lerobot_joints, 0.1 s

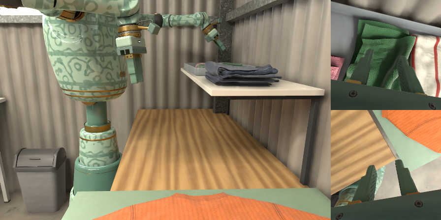R joints 68 81 -74 130 -134 99 21, 343 -351 1147, 14 -1 -99, -4 -100 1, 32. L joints 99 70 -98 91 86 -67 -119, 570 486 1247, 62 16 -77, 25 -97 1, 40. Torso joints 515. Base. Camera 607 -1060 1229, -23 94 -23, 97 24 0
{"right_j1.pos": 67.8, "right_j2.pos": 80.9, "right_j3.pos": -73.9, "right_j4.pos": 129.9, "right_j5.pos": -134.2, "right_j6.pos": 98.6, "right_j7.pos": 21.4, "right_grip.pos": 29, "left_j1.pos": 99.2, "left_j2.pos": 70.3, "left_j3.pos": -98.4, "left_j4.pos": 90.7, "left_j5.pos": 85.7, "left_j6.pos": -67.1, "left_j7.pos": -118.8, "left_grip.pos": 36, "t1.pos": 515.4, "forward.pos": 0.0, "left.pos": 0.0, "turn_left.pos": 0.0}

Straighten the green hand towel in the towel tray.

{"right_j1.pos": 69.7, "right_j2.pos": 81.1, "right_j3.pos": -75.6, "right_j4.pos": 130.1, "right_j5.pos": -133.8, "right_j6.pos": 98.5, "right_j7.pos": 21.5, "right_grip.pos": 29, "left_j1.pos": 99.7, "left_j2.pos": 67.8, "left_j3.pos": -102.3, "left_j4.pos": 83.6, "left_j5.pos": 88.8, "left_j6.pos": -63.0, "left_j7.pos": -124.7, "left_grip.pos": 34, "t1.pos": 513.6, "forward.pos": 0.3, "left.pos": 0.0, "turn_left.pos": 0.0}
